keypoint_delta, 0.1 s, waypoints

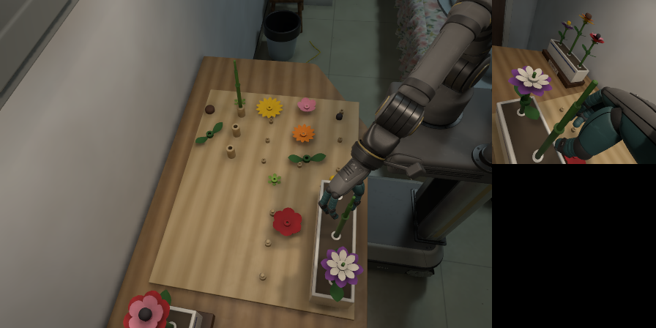R 150 662 297, 8 96 -26, -94 -1 -34, 28, tips 13 19 105, 18 60 106, 3 60 105. Base. Camera 878, -6 85 53, 100 7 0

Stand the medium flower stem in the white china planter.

R490464517506499499498499496t500499500m500500500 B500500500
